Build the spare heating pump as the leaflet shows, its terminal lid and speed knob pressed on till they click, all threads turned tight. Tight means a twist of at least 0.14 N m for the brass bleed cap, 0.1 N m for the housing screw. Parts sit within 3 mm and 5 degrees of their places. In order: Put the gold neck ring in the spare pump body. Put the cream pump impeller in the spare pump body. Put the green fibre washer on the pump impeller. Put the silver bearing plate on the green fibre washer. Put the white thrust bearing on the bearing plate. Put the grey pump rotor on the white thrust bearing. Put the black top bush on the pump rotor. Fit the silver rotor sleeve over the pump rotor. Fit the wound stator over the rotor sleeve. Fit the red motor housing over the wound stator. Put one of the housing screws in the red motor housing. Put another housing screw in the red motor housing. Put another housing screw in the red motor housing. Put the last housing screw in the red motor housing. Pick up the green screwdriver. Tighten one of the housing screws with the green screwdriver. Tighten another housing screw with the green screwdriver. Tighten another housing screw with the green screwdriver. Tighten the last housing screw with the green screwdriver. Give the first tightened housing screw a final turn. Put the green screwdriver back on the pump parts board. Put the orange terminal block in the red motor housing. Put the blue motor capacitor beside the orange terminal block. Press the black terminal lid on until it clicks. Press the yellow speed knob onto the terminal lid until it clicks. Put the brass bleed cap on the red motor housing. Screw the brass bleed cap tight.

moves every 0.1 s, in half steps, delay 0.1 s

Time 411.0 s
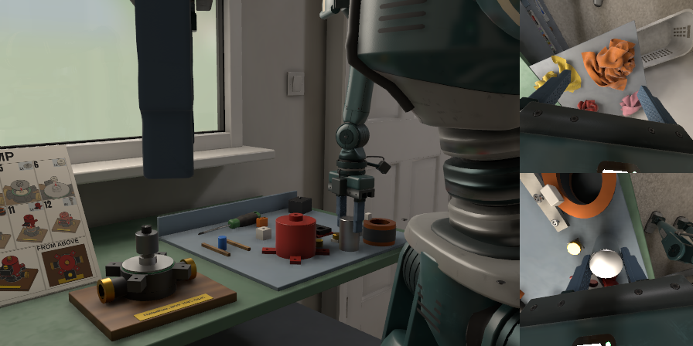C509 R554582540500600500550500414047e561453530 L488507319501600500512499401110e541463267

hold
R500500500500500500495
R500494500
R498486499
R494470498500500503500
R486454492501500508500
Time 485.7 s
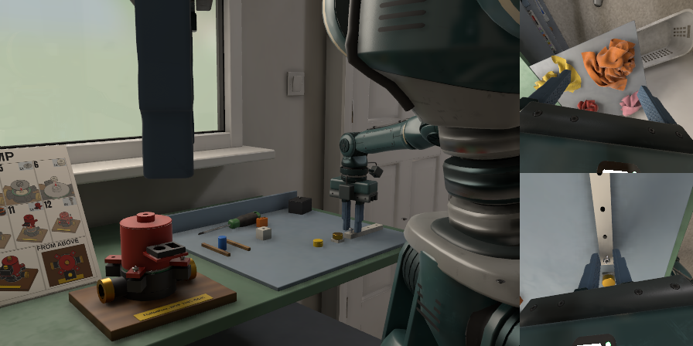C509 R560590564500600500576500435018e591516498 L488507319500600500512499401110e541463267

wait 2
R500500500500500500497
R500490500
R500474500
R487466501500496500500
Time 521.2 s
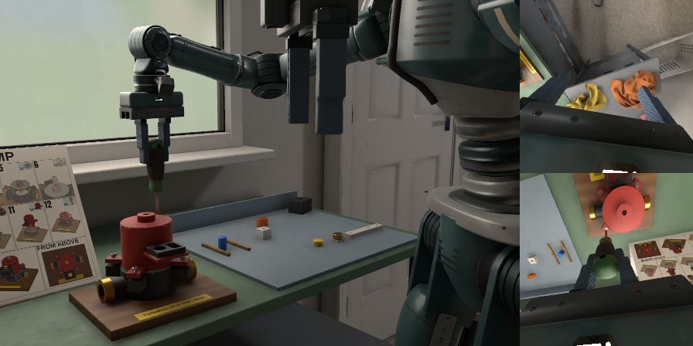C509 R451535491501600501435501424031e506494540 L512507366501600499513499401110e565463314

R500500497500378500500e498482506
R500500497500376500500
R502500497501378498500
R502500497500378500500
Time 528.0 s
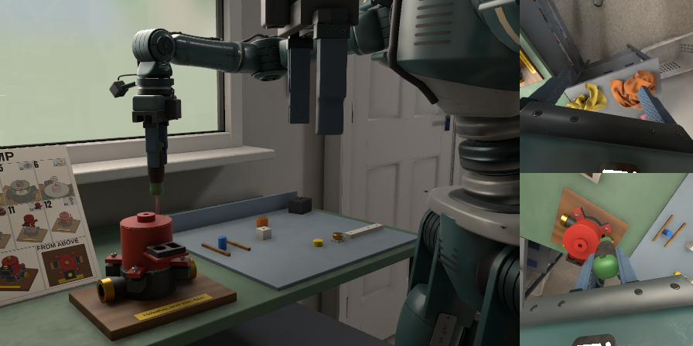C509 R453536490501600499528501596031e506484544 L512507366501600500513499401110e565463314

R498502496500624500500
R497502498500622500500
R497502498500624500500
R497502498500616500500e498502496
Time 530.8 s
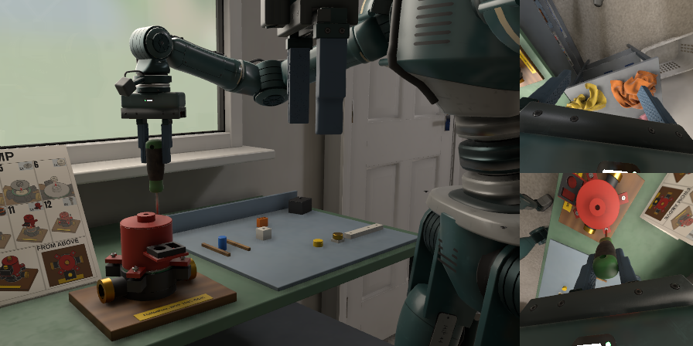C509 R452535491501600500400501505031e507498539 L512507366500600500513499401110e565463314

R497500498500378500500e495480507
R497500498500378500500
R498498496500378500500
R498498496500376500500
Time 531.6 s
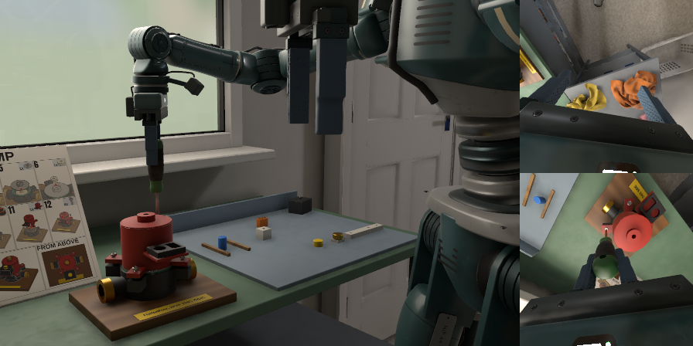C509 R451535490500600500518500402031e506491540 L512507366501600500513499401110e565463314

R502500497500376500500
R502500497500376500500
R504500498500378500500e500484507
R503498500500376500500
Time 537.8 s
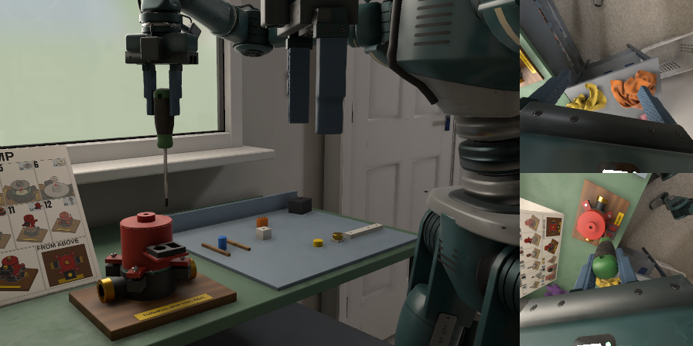C509 R460512466500600499599500484031e497471531 L512507366500600499513499401110e565463314

R481530474502384501500
R482534480500384500500e493506478
R482538484500386500500e496506482
R481538489499384502500e496508485
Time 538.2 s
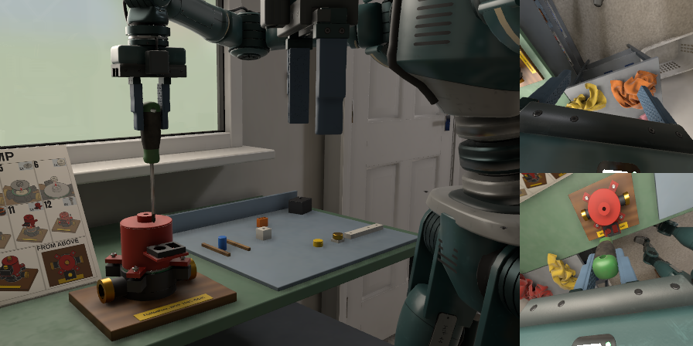C509 R456518461500600500578500563031e495473524 L512507366501600499513499401110e565463314

R481540492500384500500
R482540494502386501500
R483542496502386501500
R486540500500388500500
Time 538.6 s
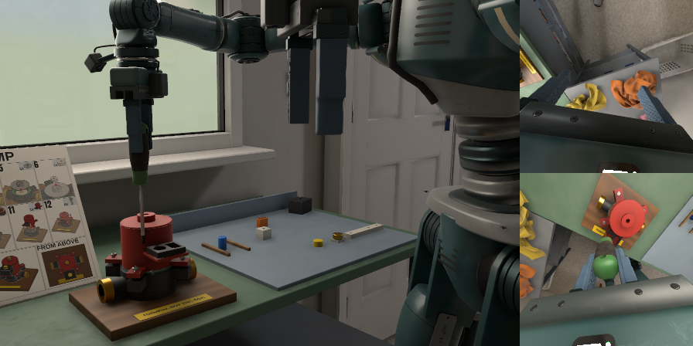C509 R452526459501600500505500600031e494476521 L512507366501600499513499401110e565463314

R487536501500398500500
R492522501499436502500
R496508499499476502500
hold
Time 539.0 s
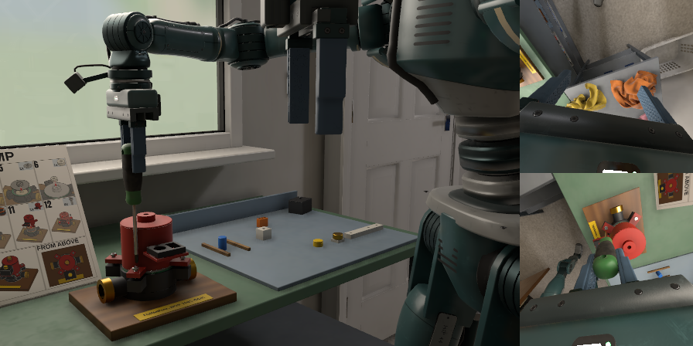C509 R449534459501600500441501581031e494479519 L512507366501600499513499401110e565463314

hold
R502502501e499492502
R500506503
R499508502
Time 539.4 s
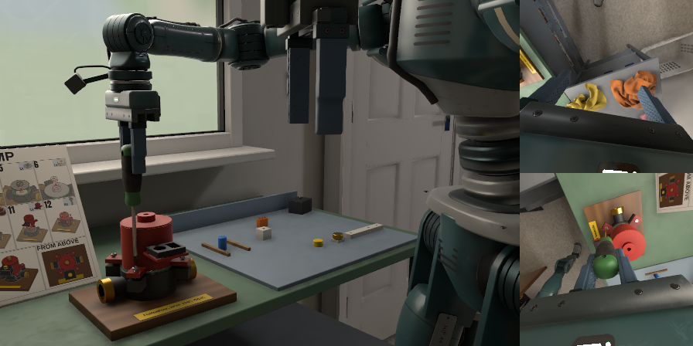C509 R449534459501600500440501580031e494479519 L512507366501600500513499401110e565463314

R500512500500508500500
R500510497501548498500
R502504497501592498500
R502502497500614500500
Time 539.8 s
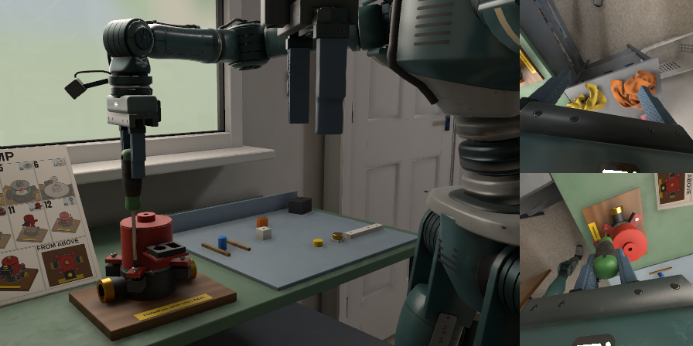C509 R449536459501600500452501588031e494479519 L512507366500600500513499401110e565463314

R500502497500620500500
R500502497501622498500e501502496
R498502496501620498500
R497502498500620500500
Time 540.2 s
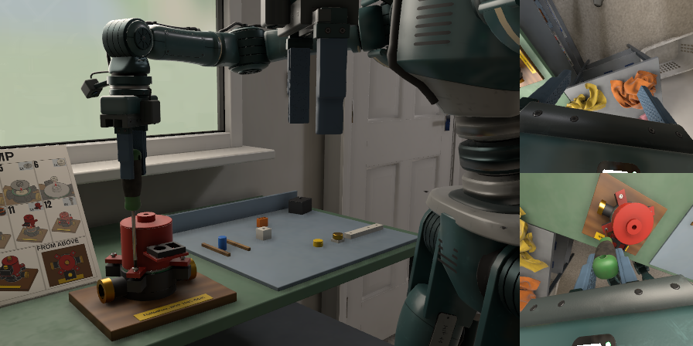C509 R449536458500600500535500594031e494481518 L512507366500600500513499401110e565463314

R497502498500618500500
R496502499500620500500e501506496
R496502499500620500500
R496502502500620500500
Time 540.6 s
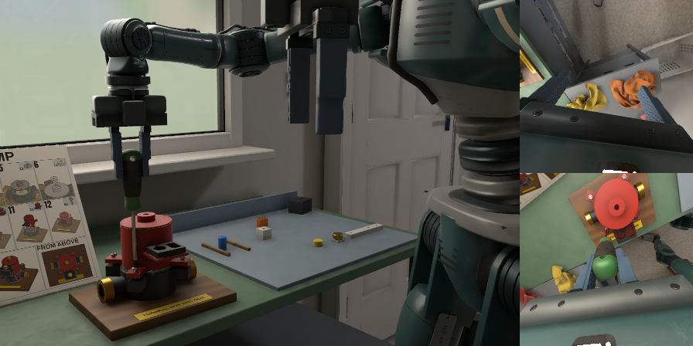C509 R448536457500600500594500534031e494482517 L512507366500600500513499401110e565463314

R496502502500620500500
R496502502500620500500e500504497
R498502503500620500500
R497502505500622500500
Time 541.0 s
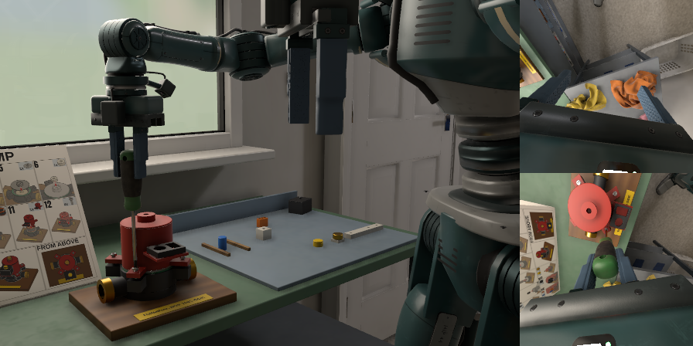C509 R448536457500600500586500450031e495484516 L512507366501600500513499401110e565463314

R497502505500620500500
R499502504500620500500e502508501
R499502504500620500500
R501502506500620500500
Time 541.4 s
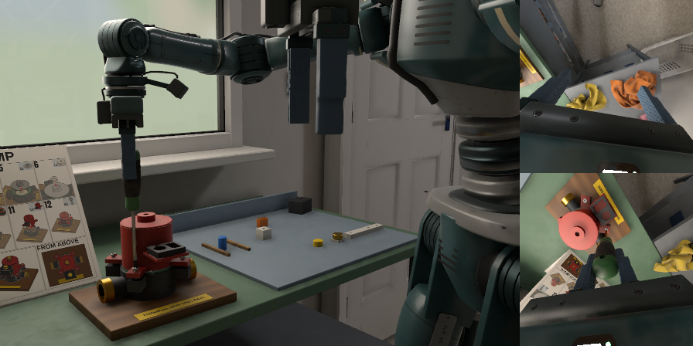C509 R447536458500600500516500401031e495486516 L512507366500600500513499401110e565463314

R502502504500620500500
R502502504500620500500e501510498
R503502502500620500500
R503502502500620500500
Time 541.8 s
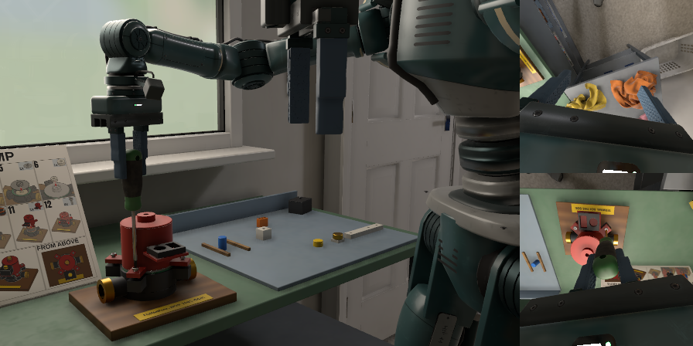C509 R448536459500600500434500425031e496488516 L512507366500600500513499401110e565463314

R503502502500620500500e501512496
R503496500501620498500
R503490500500604500500
R502490501500522500500
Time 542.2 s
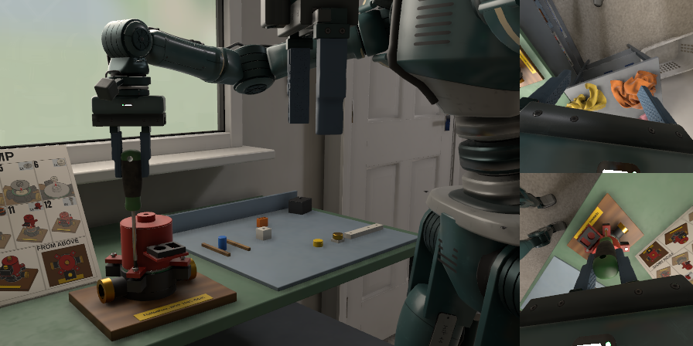C509 R448536459500600500400500502031e496491516 L512507366501600500513499401110e565463314

R499494502500432500500e495484504
R496498499500386500500
R496498499500378500500
R497500498500378500500
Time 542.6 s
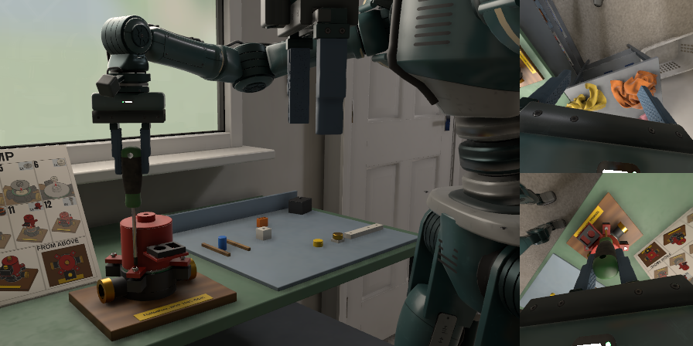C509 R448535459500600500403500477031e496489516 L512507366501600499513499401110e565463314

R496498499502378501500e496480502
R497498498500376500500
R498500496500378500500
R501500496500376500500
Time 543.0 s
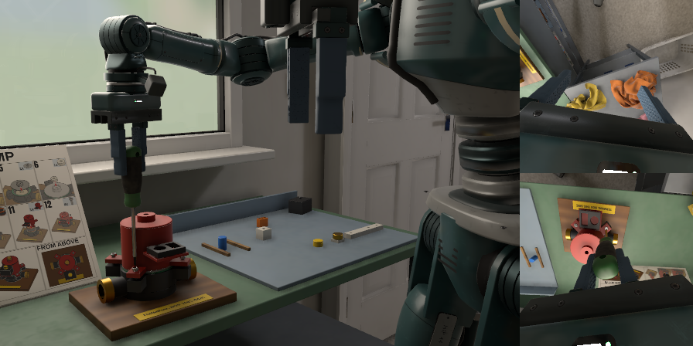C509 R447535459500600500457500410031e495486517 L512507366500600500513499401110e565463314

R501498496500378500500
R500498497500378500500e497486500
R501500496500376500500
R501500498500376500500
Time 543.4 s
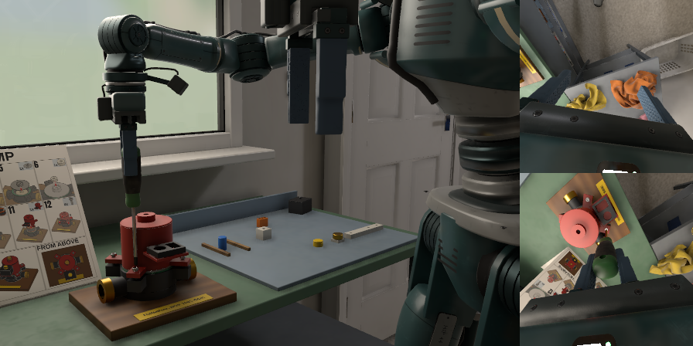C509 R447535458501600500544499410031e495484516 L512507366501600500513499401110e565463314

R502500497500378500500
R504500498500378500500e497488500
R504500498500376500500
R504500501499378502500
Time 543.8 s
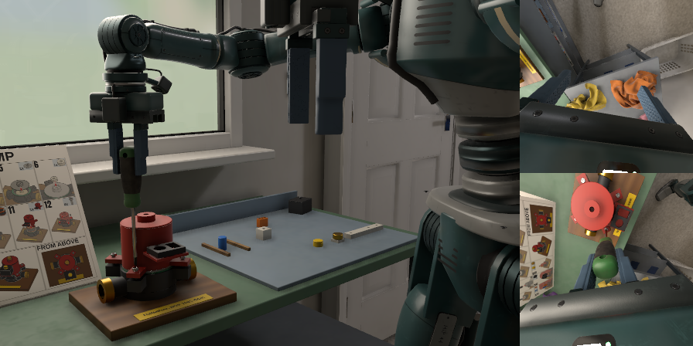C509 R448535457501600500598499479031e494483516 L512507366501600500513499401110e565463314

R504498501499378502500
R504500501502376501500
R503500502502376501500e497490500
R503500502500376500500
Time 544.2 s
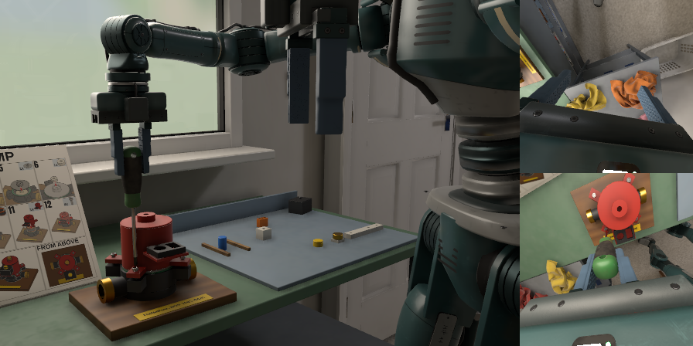C509 R449535458501600500578500563031e494482517 L512507366501600499513499401110e565463314

R502500504500378500500
R500506503500378500500
R500510503500394500500e499494502
R500508500500476500500
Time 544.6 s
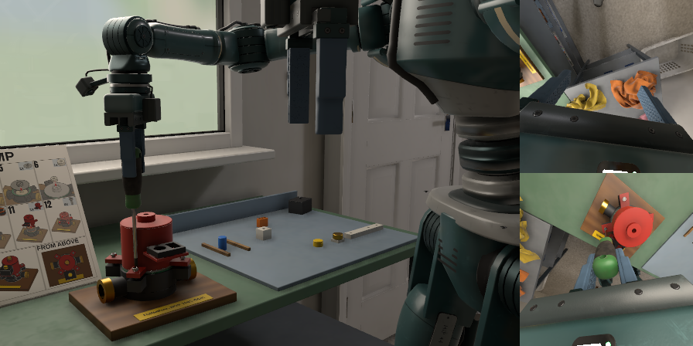C509 R449535458501600500499500600031e494481518 L512507366500600500513499401110e565463314

R500504500500566500500
R500504497500614500500
R500502497500624500500
R497502498501622498500e501502496
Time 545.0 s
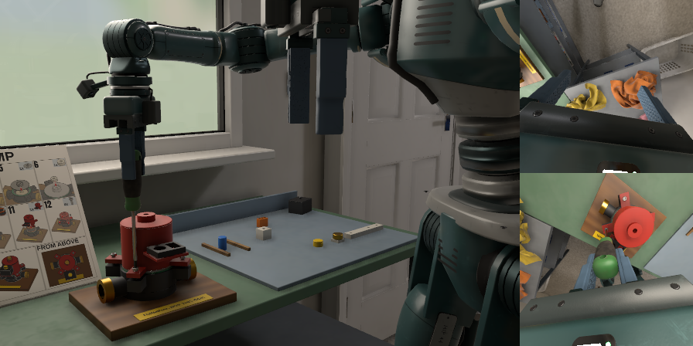C509 R449536458500600500523500597031e495481518 L512507366500600500513499401110e565463314

R497502498501622498500
R497502498500622500500
R497502500500622500500
R496502502500624500500e501506498
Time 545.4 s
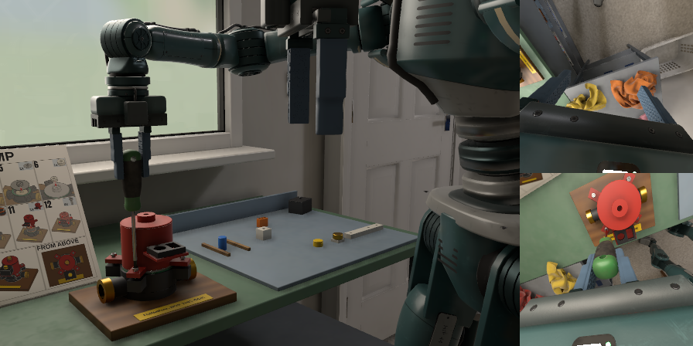C509 R449536457500600500591500542031e494482517 L512507366501600500513499401110e565463314

R494502501500624500500
R496502502500622500500
R496502502500624500500
R497502505500624500500e500506497
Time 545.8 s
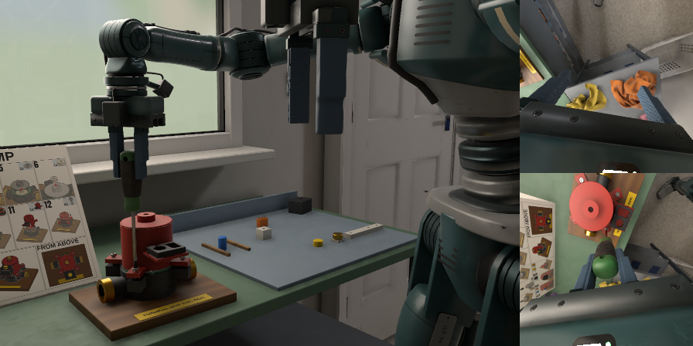C509 R448536457500600500590500456031e495484516 L512507366500600500513499401110e565463314

R497502505500622500500
R498502506500624500500
R499502504500624500500
R501502506500624500500e502508501
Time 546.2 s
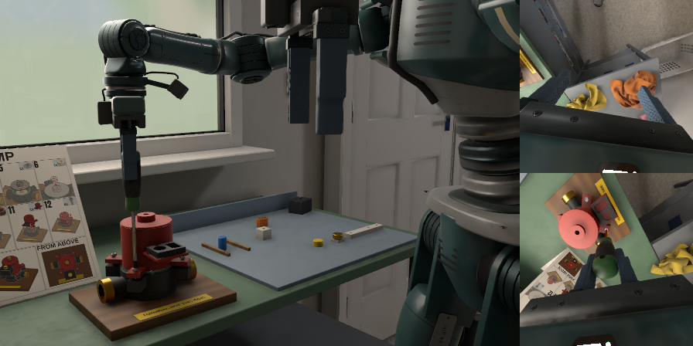C509 R447536458500600500521500402031e495486516 L512507366500600500513499401110e565463314

R502502504500622500500
R502502504500624500500
R503502502500622500500
R503502502500624500500e501512498
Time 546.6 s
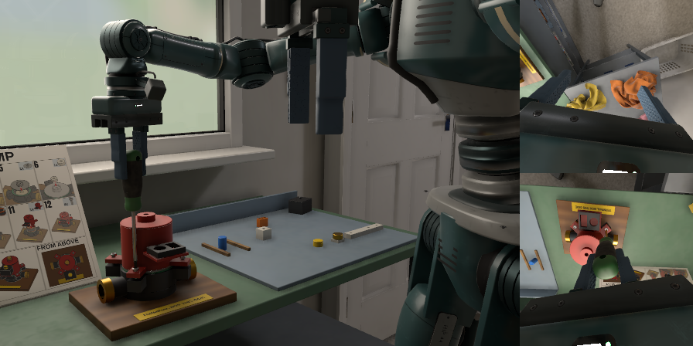C509 R448536459500600500437500423031e496488517 L512507366500600500513499401110e565463314

R503502500500622500500
R503502500500622500500
R503502500500616500500
R502502501500574500500
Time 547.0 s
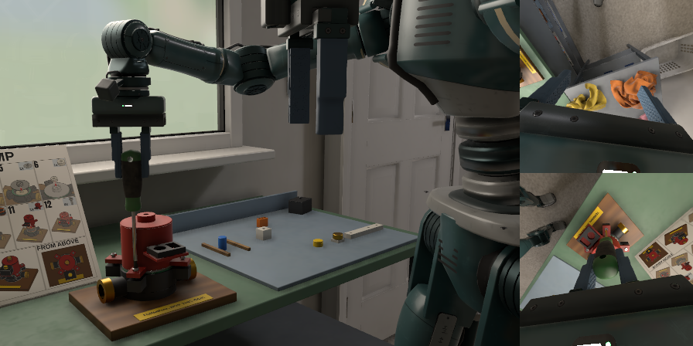C509 R448536459500600500400500501031e497492516 L512507366500600500513499401110e565463314

R500502500500528500500
hold
hold
R499492502502450501500e495482504
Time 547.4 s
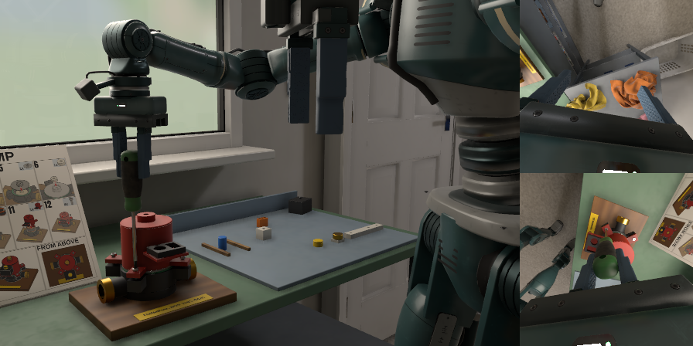C509 R449536459501600499406501534031e497493516 L512507366500600500513499401110e565463314

R497484500502400501500e493470507
R496486502502378501500
R496498499500376500500
R497504498500376500500
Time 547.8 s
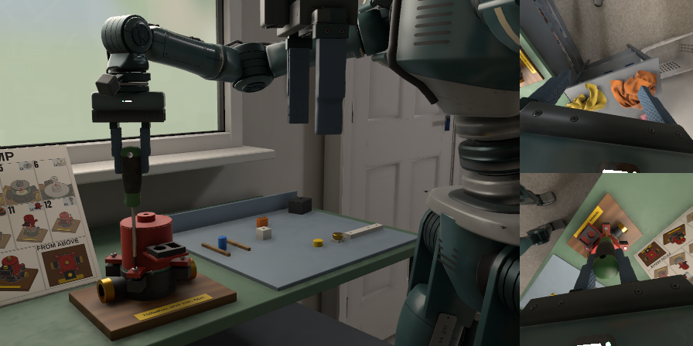C509 R448534459500600500402500478031e496489517 L512507366500600500513499401110e565463314

R497502498500376500500
R498500496500376500500
R498498496500378500500e496482499
R498500496502376501500
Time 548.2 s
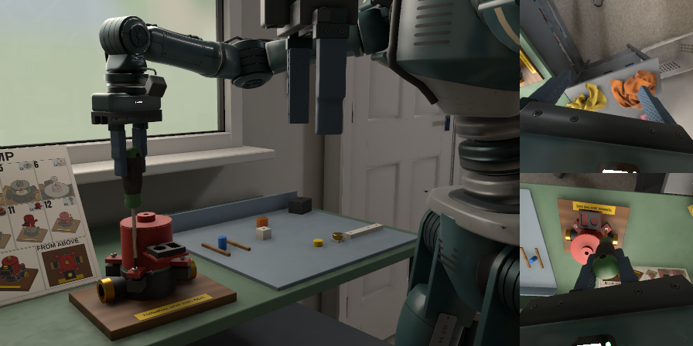C509 R447535459500600500457500410031e496488516 L512507366501600500513499401110e565463314

R500498497500378500500
R501500496500376500500
R501500496500378500500
R502500497500378500500e497488500
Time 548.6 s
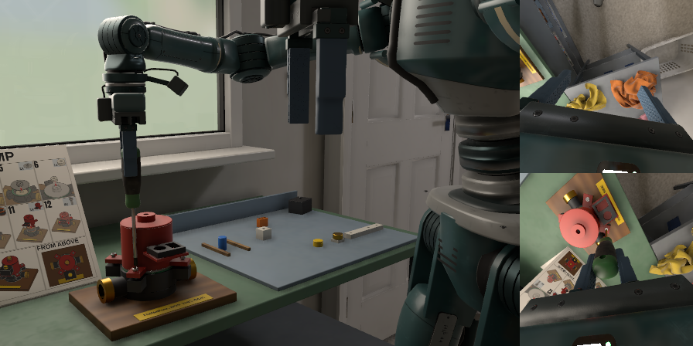C509 R447535458500600500544499410031e495485516 L512507366500600500513499401110e565463314

R504498498500376500500
R504498498502376501500
R504500498502376501500
R503500500500376500500e499488504
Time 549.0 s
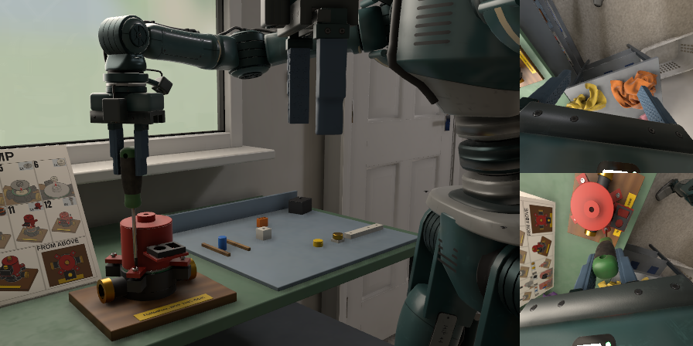C509 R448535457501600500598499478031e495483516 L512507366501600500513499401110e565463314

R504500501500378500500
R503498502500378500500
R504500501500378500500
R503500502500376500500
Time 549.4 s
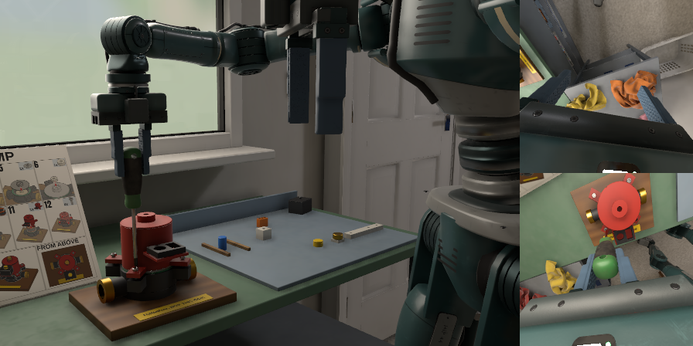C509 R449535457501600500578499563031e494481517 L512507366500600500513499401110e565463314

R502500504500376500500e500488507
R500506503500378500500
R500510503500394500500
R502510501500476500500
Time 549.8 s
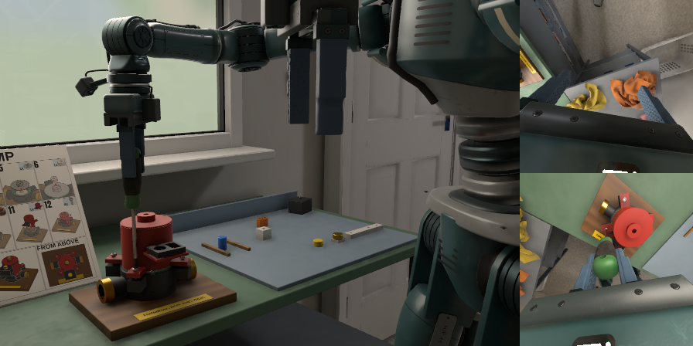C509 R449535458501600500499500600031e494480518 L512507366501600499513499401110e565463314

R500506500500566500500
R500506497500614500500e499506494
R498506496500624500500
R497504498500626500500
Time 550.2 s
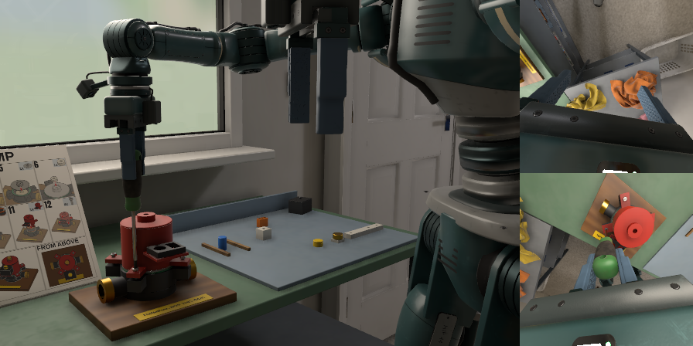C509 R449536458500600500522500598031e494481518 L512507366500600500513499401110e565463314

R497504498498626499500
R496504499500626500500e499504494
R496504499500624500500
R494504501500624500500
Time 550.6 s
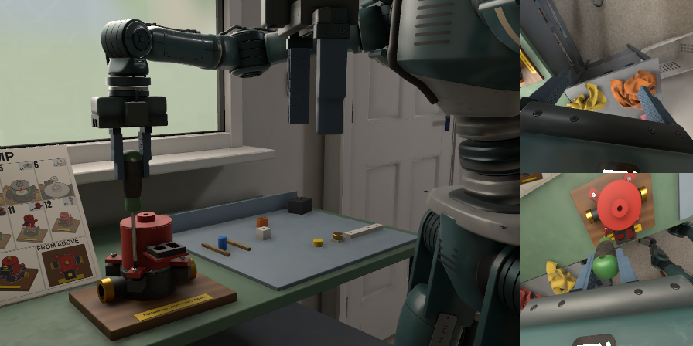C509 R449536457500600500590500543031e495482517 L512507366500600499513499401110e565463314

R496504502500624500500
R496504502500626500500e501506498
R498504503500624500500
R497504505500624500500
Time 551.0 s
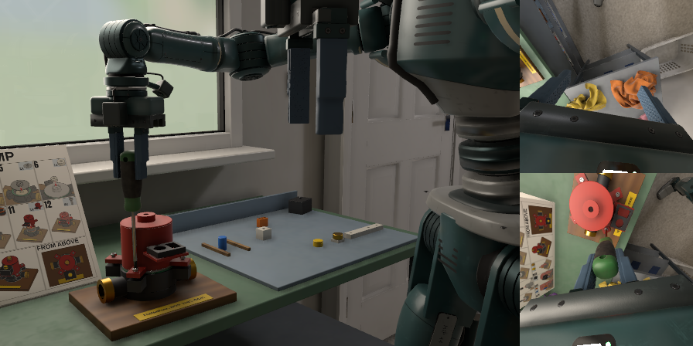C509 R448536457500600500590500456031e495484516 L512507366500600500513499401110e565463314

R497504505498624499500
R498504506498626499500
R499504504500624500500e502508501
R502502504500624500500
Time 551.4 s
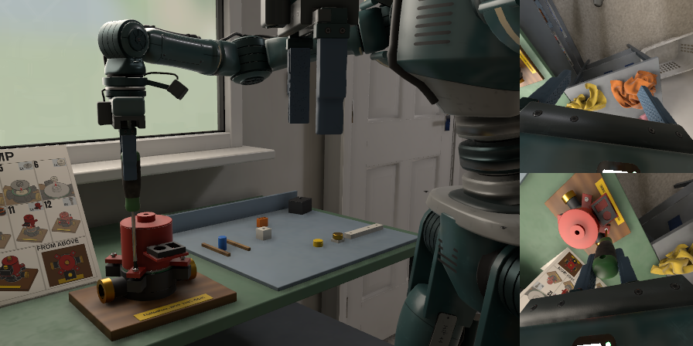C509 R447536458500600499521499402031e495487516 L512507366500600500513499401110e565463314

R502504504500624500500
R502502504500624500500
R502502504500624500500e503510500
R503502502500624500500
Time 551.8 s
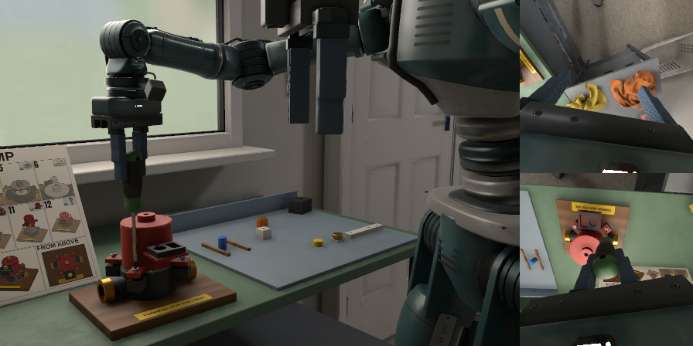C509 R448536459500600500437500423031e496489516 L512507366500600500513499401110e565463314

R503502502500624500500
R504496501500624500500
R503490500500606500500
R500490500500522500500e497494498
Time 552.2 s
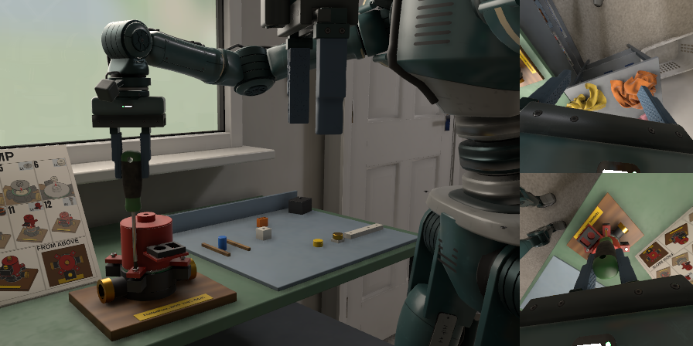C509 R448536459500600500400500502031e497492516 L512507366501600500513499401110e565463314

R497494500500432500500e497482508
R496498502500388500500
R497500500500378500500
R497500498500376500500
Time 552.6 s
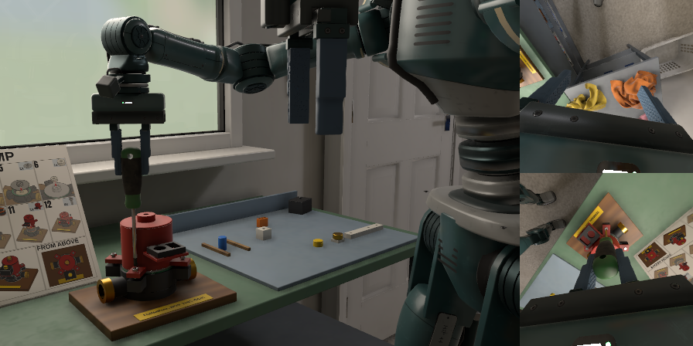C509 R448535459500600500403500477031e496490516 L512507366501600500513499401110e565463314

R497500498500376500500
R497500498500378500500e496482502
R498498496500378500500
R498498496502378501500
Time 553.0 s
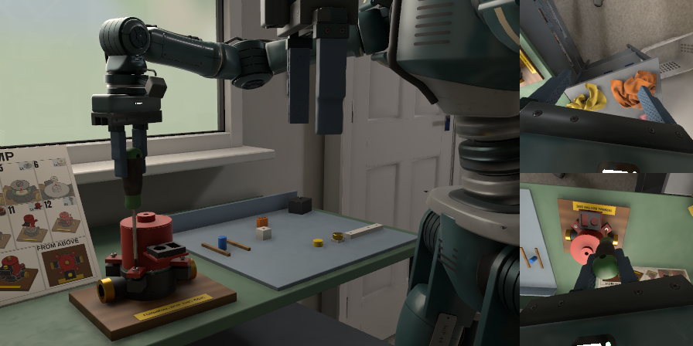C509 R448535459500600500457500410031e495487516 L512507366501600500513499401110e565463314

R501500496500376500500
R501500496500378500500
R500500497500378500500e497486500
R502500497500376500500
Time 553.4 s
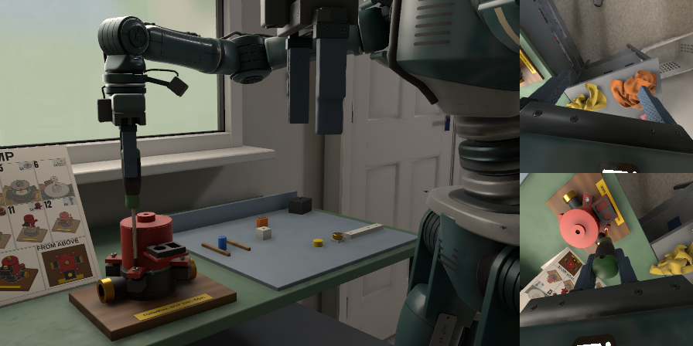C509 R447535458500600500543500410031e495485516 L512507366501600500513499401110e565463314

R504498498500376500500
R504500498500378500500
R503498500500378500500
R504500501500376500500e500486507
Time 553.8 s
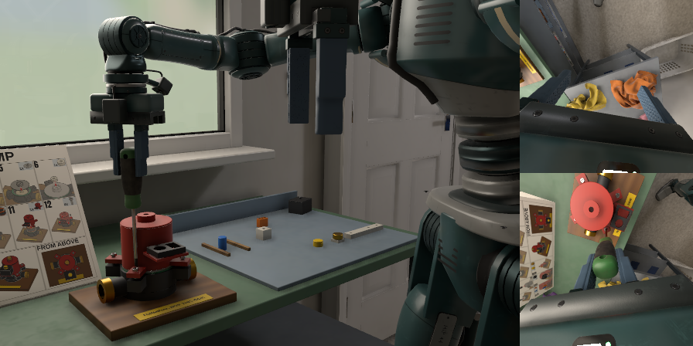C509 R448535457501600500598499478031e495483516 L512507366500600500513499401110e565463314

R504500501500376500500
R504498501499376502500
R504498501499376502500
R503500502502376501500
